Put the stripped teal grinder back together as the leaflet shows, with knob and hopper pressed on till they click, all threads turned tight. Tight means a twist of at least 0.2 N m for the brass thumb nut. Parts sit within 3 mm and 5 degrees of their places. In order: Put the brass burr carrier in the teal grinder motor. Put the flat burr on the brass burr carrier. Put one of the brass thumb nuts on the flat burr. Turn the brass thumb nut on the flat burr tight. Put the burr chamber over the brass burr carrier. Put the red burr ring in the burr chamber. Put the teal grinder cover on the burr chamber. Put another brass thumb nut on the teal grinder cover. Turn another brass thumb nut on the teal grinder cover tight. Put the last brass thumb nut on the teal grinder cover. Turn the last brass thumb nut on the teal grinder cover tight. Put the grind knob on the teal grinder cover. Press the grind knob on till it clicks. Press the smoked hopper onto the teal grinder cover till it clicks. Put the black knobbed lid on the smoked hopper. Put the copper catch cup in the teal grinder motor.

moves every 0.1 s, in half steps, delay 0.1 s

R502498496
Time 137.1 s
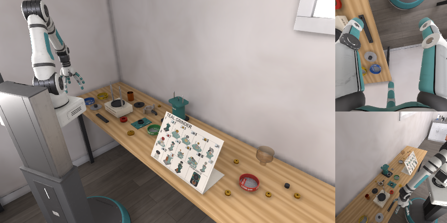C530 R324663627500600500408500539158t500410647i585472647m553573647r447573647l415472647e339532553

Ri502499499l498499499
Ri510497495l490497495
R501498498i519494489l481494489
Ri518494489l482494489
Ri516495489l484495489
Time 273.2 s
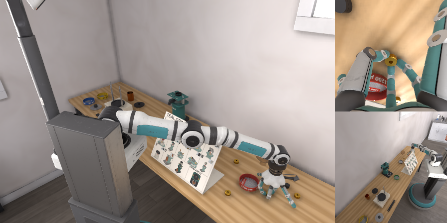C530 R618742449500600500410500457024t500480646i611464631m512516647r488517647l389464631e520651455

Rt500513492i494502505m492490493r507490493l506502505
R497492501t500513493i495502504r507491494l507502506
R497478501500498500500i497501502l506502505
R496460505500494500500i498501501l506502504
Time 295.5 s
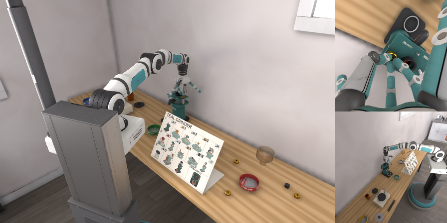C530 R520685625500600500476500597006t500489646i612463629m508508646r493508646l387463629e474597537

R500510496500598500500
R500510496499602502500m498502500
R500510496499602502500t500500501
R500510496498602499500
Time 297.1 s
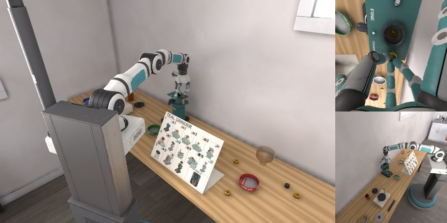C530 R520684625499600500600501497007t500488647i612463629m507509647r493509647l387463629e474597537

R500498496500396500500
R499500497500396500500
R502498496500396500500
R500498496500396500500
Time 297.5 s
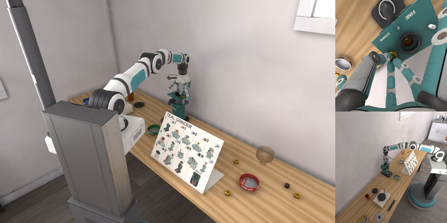C530 R520684625500600500579500561007t500489647i612463629m507509647r493509647l387463629e473597537

R500498496502396501500
R499498497502396501500
R499498497500396500500
R499498497500404500500
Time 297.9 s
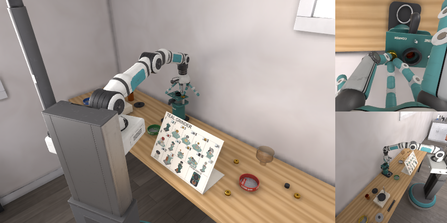C530 R520684625500600500504500600007t500489647i612463629m507509647r493509647l387463629e473597537

R500498496500440500500
R500498496500478500500
hold
hold
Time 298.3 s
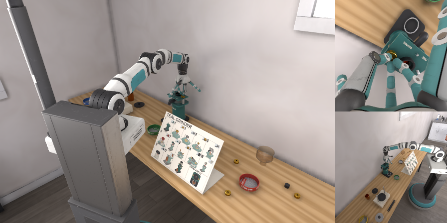C530 R520684625500600500467500594007t500489647i612463629m507509647r493509647l387463629e473597537

R500508496500512500500
R500516496500528500500
R502512496500558500500
R499512497500586500500
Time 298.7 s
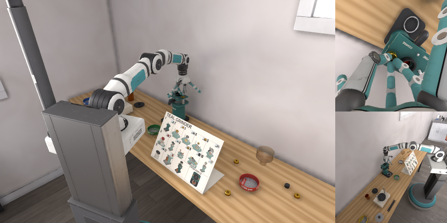C530 R520685625500600500482500598006t500489647i612463629m507509647r493509647l387463629e474598537

R499512497500598500500
R499512497500600500500
R501510498500600500500
R502510496500600500500m498501500
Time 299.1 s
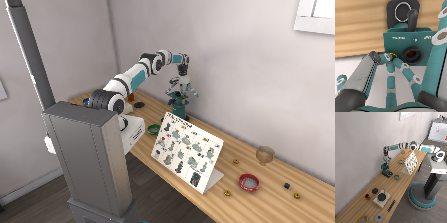C530 R520685625500600500542500591006t500489647i612463629m508509647r493509646l387463629e474598538

R502510496500602500500
R502510496500602500500
R502510496500600500500
R502510496500600500500t500499500m497501500
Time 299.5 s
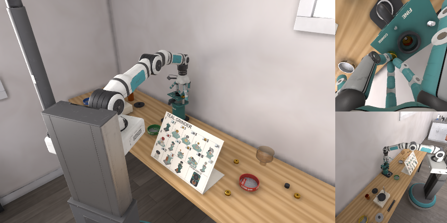C530 R519685625500600500593500538006t500489647i612463629m507508647r493509646l387463629e474599538

R502510496500602500500
R500508496500594500500
R500500496500560500500
R500492496500516500500m497502500
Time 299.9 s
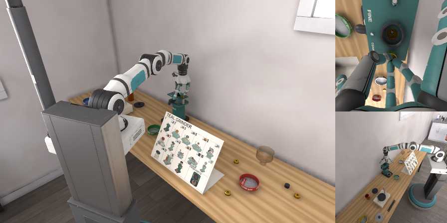C530 R520685625500600500594500467006t500489646i612463629m507508646r493508646l387463629e474598538

R500492496500460500500m498502500
R500492496500418500500m500501500r501500500
R500496496500400500500t500501500
R499496497502396501500m500499500
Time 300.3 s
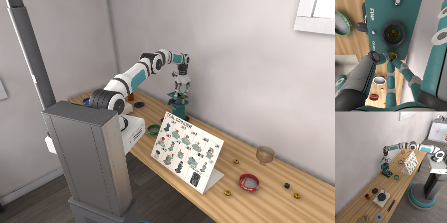C530 R520685625500600499599500488007t500488647i612463629m506509647r492509647l387463629e474597537

R499498497502396501500
R500498496500396500500
R500498496500396500500
R499498497500396500500
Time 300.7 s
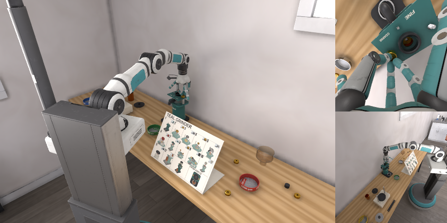C530 R520684625500600500573500569006t500489647i612463629m507509647r493509647l387463629e474597537

R500498496500396500500
R500498496500396500500
R502498496500396500500
R499500497500406500500
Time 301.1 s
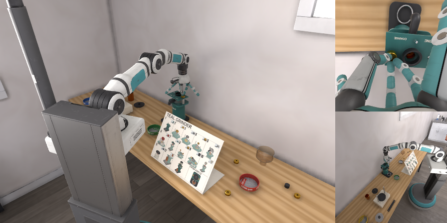C530 R520684625500600500513500599006t500489647i612463629m507509647r493509647l387463629e473597537

R499508497
R499514497500504500500
R500512496500554500500
R500510494500586500500m499501500
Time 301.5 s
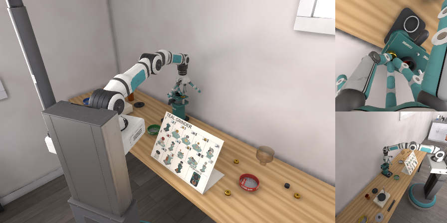C530 R519685625500600500476500597005t500489647i612463629m507508646r493508646l387463629e473598538

R500510494500598500500t500499500m499502500
R500510494499602502500m498502500r500501500
R500510494499602502500
R500510496498602499500t500499501m498503501
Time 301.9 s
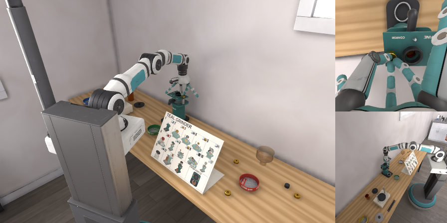C530 R520685625500600500542500591005t500490646i612463629m508508646r494508646l387463629e474598537

R500510496498602499500m497503501r500501501
R500510496500602500500
R500510494500602500500t500498501
R500510496499602502500m497504501
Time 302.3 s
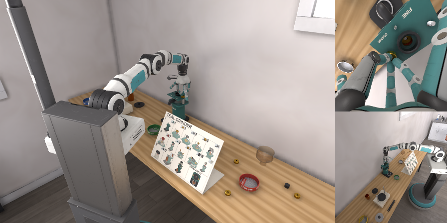C530 R520685625500600500595500530005t500490646i612463629m507508646r493508646l387463629e474598538

R500510496499602502500
R498508495500596500500
R498500495500560500500t500498501m499502500r501502501
R498494495500516500500m500501500
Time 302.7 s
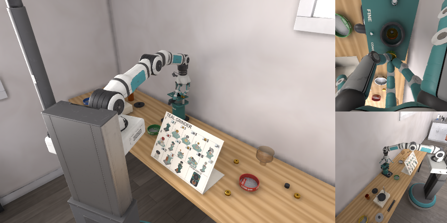C530 R520685625500600500593500462005t500489646i612463629m507508646r493509646l387463629e474598538

R500492496500462500500r500501500
R500492496500420500500r500500499
R500496496500400500500t500501500r500499500
R500498496500404500500r501499500
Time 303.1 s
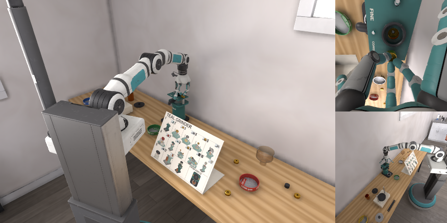C530 R520685625500600500599500488008t500488647i612463629m507509647r493510647l387463629e473597537

R499498497500440500500
R499498497499478502500
hold
R502498496502500501500
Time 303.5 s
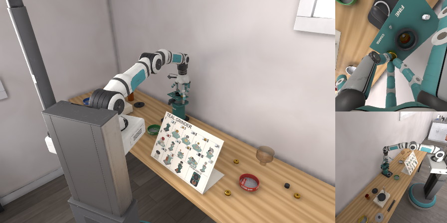C530 R520685625500600499594500534007t500489647i612463629m507509647r493509647l387463629e473597537

hold
R500496496
hold
hold
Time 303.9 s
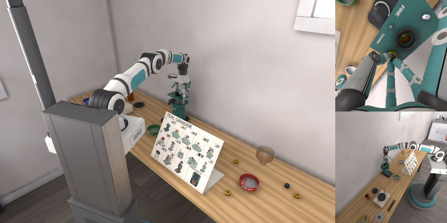C530 R520684625500600500594500534007t500489647i612463629m507509647r493509647l387463629e474597537

R499498497500458500500
R500498496500414500500
R500500496500396500500
R500498496500396500500
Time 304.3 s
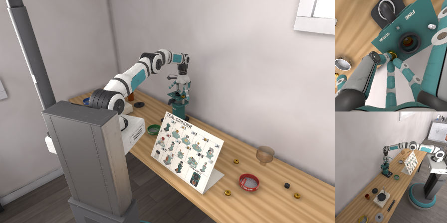C530 R520684625500600500579500561007t500489647i612463629m507509647r493509647l387463629e474597537

R499498497500396500500
R499498497500396500500
R500498496500396500500
R500498496502406501500
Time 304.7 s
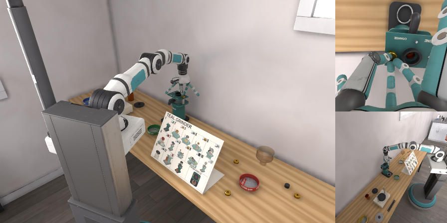C530 R520685625500600499513501599007t500489647i612463629m507509647r493509647l387463629e473597537

R499506497
R500516496500504500500
R500512496498554499500
R500512496500586500500
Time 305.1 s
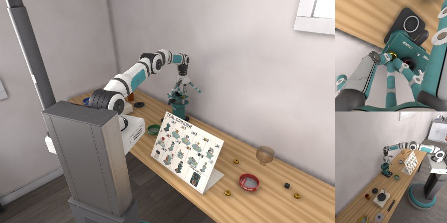C530 R520685625500600500476500597006t500489647i612463629m507509647r494509647l387463629e474597537

R499512497500598500500
R500512496499602502500
R499512497499602502500r499500500
R499512497500602500500
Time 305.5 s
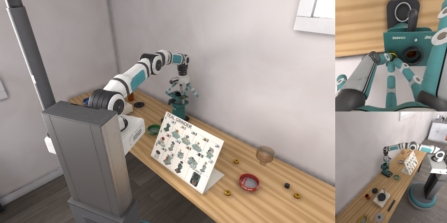C530 R520685625500600500542500591006t500489647i612463629m508509647r494509647l387463629e474598538

R499512497500602500500
R499512497500602500500m499500500
R500510496500602500500t500499500
R500510496500602500500
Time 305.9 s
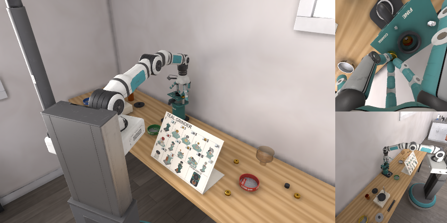C530 R520685625500600500596500529006t500489647i612463629m507509646r493509647l387463629e474599538

R500510496500602500500
R499508497500594500500
R499502497500560500500
R500494496500516500500r500501500
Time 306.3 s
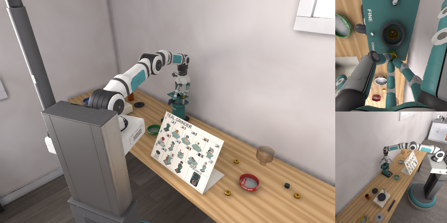C530 R520686625500600500593500462006t500489646i612463629m507508646r493509646l387463629e474598538

R500492496500462500500
R500492496500420500500r501500500
R500494496500400500500
R499496497502396501500
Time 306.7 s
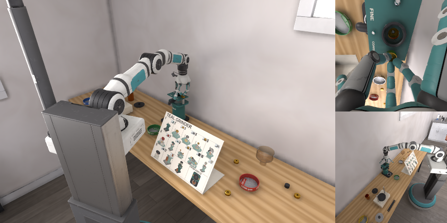C530 R520685625500600499599500488007t500488647i612463629m507509647r493509647l387463629e474597537

R499498497502396501500t500501500r501500500
R500500496500396500500
R500498496500396500500
R499498497500396500500
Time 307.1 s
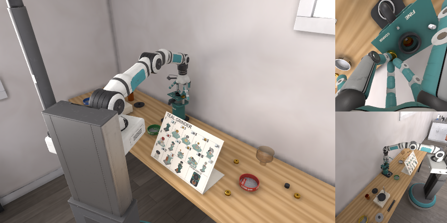C530 R520685625500600500579500561007t500489647i612463629m507509647r493509647l387463629e474597537

R500498496500396500500
R500498496500396500500
R500498496500396500500
R499498497500404500500
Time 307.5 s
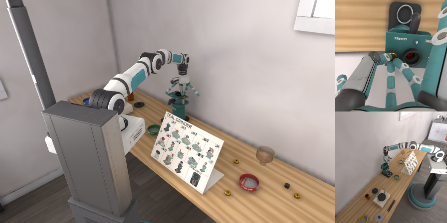C530 R520685625500600500513500599006t500489647i612463629m507509647r493509647l387463629e474597537

R499498497500440500500
R499498497500478500500
hold
hold
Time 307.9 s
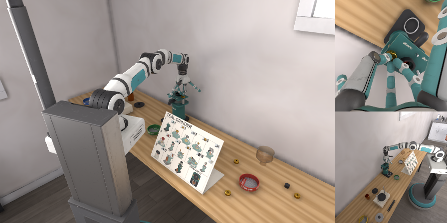C530 R520685625500600500467500594006t500489647i612463629m507509647r493509647l387463629e473597537

R502512496500512500500
R502526496500528500500
R500522496500558500500
R500522496500586500500t500499500
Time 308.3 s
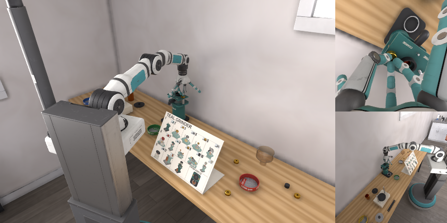C530 R520686625500600500476500597006t500489646i612463629m508508646r494509646l387463629e474598538

R500522496499598502500m498501500
R500522496499600502500
R500522496499600502500t500500501
R498522495498602499500m497502501
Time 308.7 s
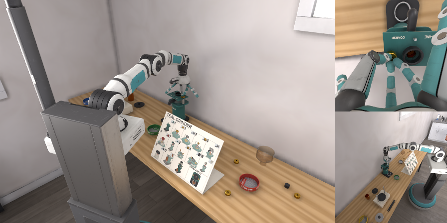C530 R520686625500600500542500591006t500489646i612463629m508508646r494508646l387463629e474599538

R498522495498602499500t500503499i499500501m497499499r502498499l501500501
R500522496499600502500t500508495i495502505m494495496r505494496l505502505
R500522496499600502500t500509494i494502505m494493495r506493495l506502505
R497518492499602502500t500505497i494502505m495496497r504496497l506502505
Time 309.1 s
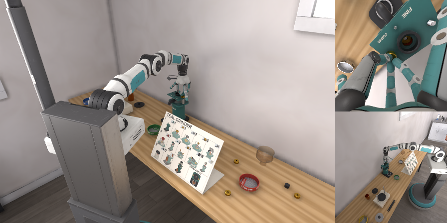C530 R520686625500600500592500538001t500492645i611464630m507506645r494507645l388464630e474600538

R495516491499602502500t500495503i504499496m499505503r499504503l496499497
R495514491499594502500m499507504r498505504l494498495
R494502493497558501500r498504503
R496492494497514501500m499508503
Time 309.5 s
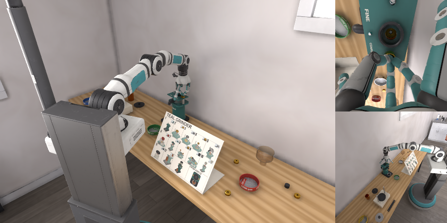C530 R520686625500600500592500462001t500491645i611464630m507505645r495506645l388464630e474599538

R498490495500462500500m498507503r499502501
R500492494502420501500m499505501
R500494496500400500500m500500499
R500498496500396500500m500497498
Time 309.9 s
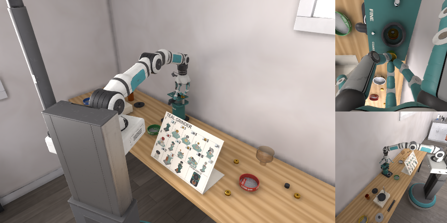C530 R520685625500600500600500497009t500489647i613464629m507512648r492509647l387463629e473597537

R499498497500396500500
R500498496500396500500
R500498496499396502500m499499500
R500498496499396502500
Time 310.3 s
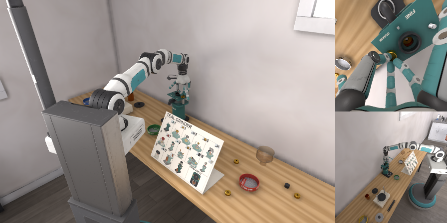C530 R520685625500600500579500561008t500489647i613464629m507510647r493509647l387463629e473597537

R499500497500396500500
R499498497502396501500
R499496497500396500500
R500500496500404500500
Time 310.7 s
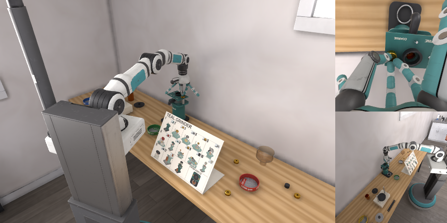C530 R520685625499600500504500600007t500489647i613464629m507510647r493509647l387463629e474597537

R499514497500450500500
R500524496500506500500
R500522496500554500500
R500522494500586500500r501501500
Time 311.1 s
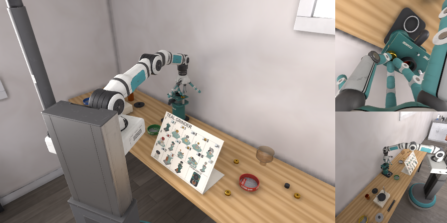C530 R520686625500600500476500597006t500489647i613464629m507508647r493508646l387463629e474598538

R500522496499600502500
R500522496497602501500t500501500m498501500
R500522496497602501500
R500522496500602500500r501502500
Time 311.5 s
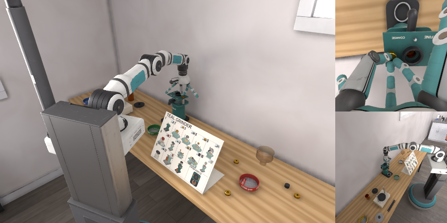C530 R520686625500600500542500591006t500489646i613464629m508508646r493508646l387463629e474600538

R500522496500602500500
R500522496500602500500r501502501
R500522496497602501500m498501501r501501501
R500522496497602501500t500500501
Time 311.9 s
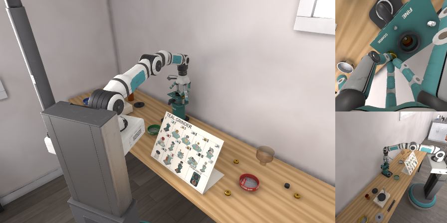C530 R520686625500600500596500530006t500489646i613464629m507509646r493509646l387463629e474600538

R500522496500602500500
R498518495500596500500m498502501
R498506495499560502500
R500494496499516502500
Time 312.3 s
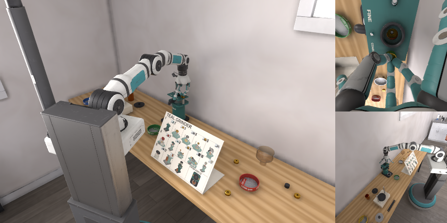C530 R520686625500600500594500467004t500490646i613464629m507508647r493508646l387463629e474599538

R500492496500462500500m498503500
R499492493500420500500t500499500m499501500r501500500
R498494495500400500500m500499499
R500496496500404500500
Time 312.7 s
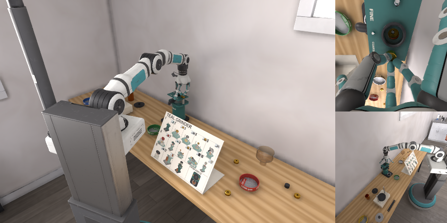C530 R520685625500600500600500497007t500489647i613464629m506510647r492509648l387463629e474597537

R499498497500440500500
R499498497500478500500
hold
hold
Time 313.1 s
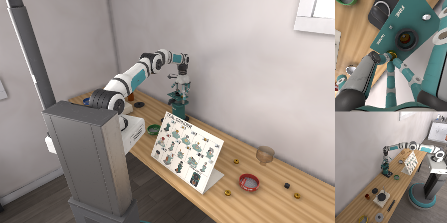C530 R520685625500600499594500534007t500489647i613464629m507509647r493509647l387463629e473597537

R500498496502458501500
R502498496502414501500
R502498496500398500500
R500500496500396500500
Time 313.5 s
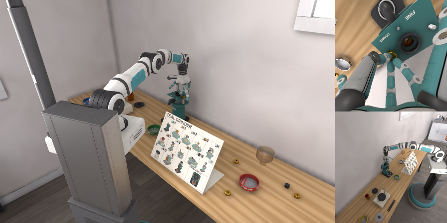C530 R520685625500600500573500568007t500489647i613464629m507509647r493509647l387463629e474597537

R499500497500396500500
R500498496500396500500
R500498496500396500500
R499500497500404500500
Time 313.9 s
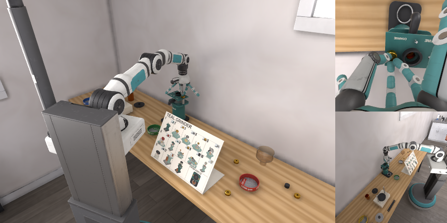C530 R520685625500600500514500599007t500489647i613464629m507509647r493509647l387463629e474597537

R499512497500450500500
R500524496500506500500
R500522496500554500500
R500522496500586500500
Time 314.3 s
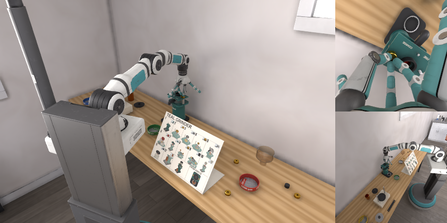C530 R520686625500600500481500598006t500489647i613464629m508508647r494509647l387463629e474599538

R498522495499598502500m498501500
R498522495499602502500
R498522495499602502500m497501500
R498522495499602502500r498501500
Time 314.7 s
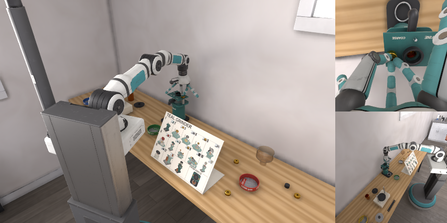C530 R520686625500600500550500587005t500490646i613464629m509507646r495508646l387463629e474599538

R498520495497604501500m496503501
R498520495497604501500r497501501
R499520493499602502500
R499520491500602500500t500496502m496507502r497500502
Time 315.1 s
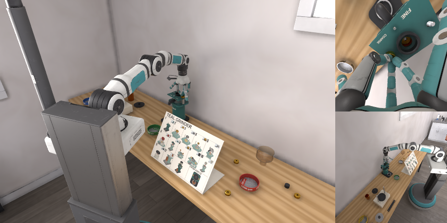C530 R520686626500600500592500538003t500491645i613464629m508505645r495509645l387463629e474600538

R499520491497602501500m496508502r496499502
R499516491497596501500t500495502m495509502r494499502
R497504492499562502500t500495502m496508502
R497490492499522502500t500493503m498509502r492501503
